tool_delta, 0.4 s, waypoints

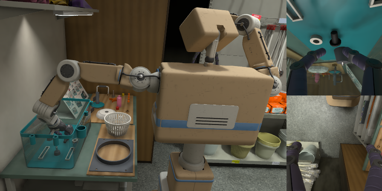R 390 237 1217, 0 100 0, -100 0 -5, 126, tips 0 -74 146, 0 74 147. L -391 650 979, 8 82 57, -99 1 12, 33, tips 0 25 146, 0 -24 147. Base. Camera 711, 3 37 93, 100 -7 0

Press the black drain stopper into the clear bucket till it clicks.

R500500500 L506500508499500501501t500501500i500500500 B500500500
